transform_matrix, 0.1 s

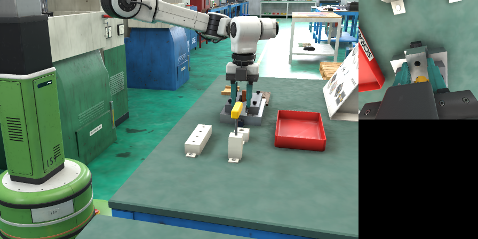R 754 -65 71, 0 0 -100, -100 -3 0, 35. Base. Camera 911 -1238 398, -28 91 -31, 96 29 -1
matrix: 0.027 -1.000 -0.001 0.754 -1.000 -0.027 0.001 -0.065 -0.002 0.001 -1.000 0.071; gripper: 0.035
base: 0.000 0.000 0.000

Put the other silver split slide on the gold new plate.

matrix: 0.027 -1.000 -0.001 0.753 -1.000 -0.027 0.000 -0.039 0.000 0.001 -1.000 0.072; gripper: 0.000
